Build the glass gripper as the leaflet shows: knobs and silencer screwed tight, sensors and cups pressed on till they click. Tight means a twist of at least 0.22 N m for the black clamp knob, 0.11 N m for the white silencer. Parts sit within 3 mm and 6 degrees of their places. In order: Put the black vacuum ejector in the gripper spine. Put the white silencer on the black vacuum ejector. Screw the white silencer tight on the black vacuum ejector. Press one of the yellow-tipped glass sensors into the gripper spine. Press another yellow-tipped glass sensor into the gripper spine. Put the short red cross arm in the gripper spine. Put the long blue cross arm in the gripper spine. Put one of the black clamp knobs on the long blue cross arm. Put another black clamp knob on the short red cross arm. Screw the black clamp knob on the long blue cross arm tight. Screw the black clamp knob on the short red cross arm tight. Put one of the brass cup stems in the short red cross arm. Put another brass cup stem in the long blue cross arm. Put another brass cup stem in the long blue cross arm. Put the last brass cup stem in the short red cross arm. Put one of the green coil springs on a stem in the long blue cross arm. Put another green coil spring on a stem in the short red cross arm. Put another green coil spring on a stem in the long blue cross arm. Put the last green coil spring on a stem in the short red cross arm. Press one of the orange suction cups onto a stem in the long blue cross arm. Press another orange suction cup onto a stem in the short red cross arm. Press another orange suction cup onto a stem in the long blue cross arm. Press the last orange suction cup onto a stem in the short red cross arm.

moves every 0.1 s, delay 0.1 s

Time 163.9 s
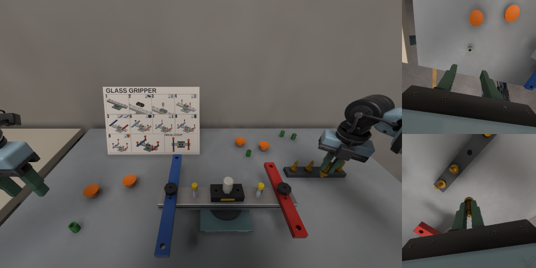C537 R598606335501600500587499451011e629545264 L403584303500600500600500499051e356544243

R463488463500487501500
R463488464499487501500
R464488464499487500500e501494498
R463489464499487500500e499492500 Le499497501
R463489463499487500500e499494502
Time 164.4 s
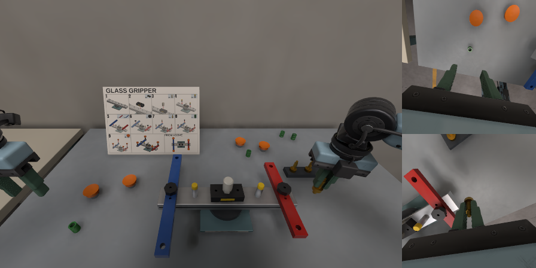C537 R579599315501600500596499473011e632543259 L403583303500600500600500499051e356544243

R463490463499487500500e496494506
R464496464499487500500e493494510
R471504472500489501500e495498508
R482512482499493501500
R491510491499497500500
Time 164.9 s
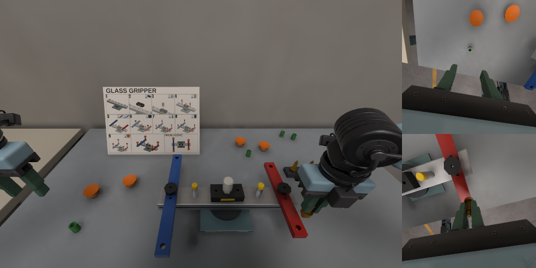C537 R561596297501600501600499496011e630541262 L403584303500600500600500499051e356543243

hold
hold
hold
hold
R501501499
R501502499
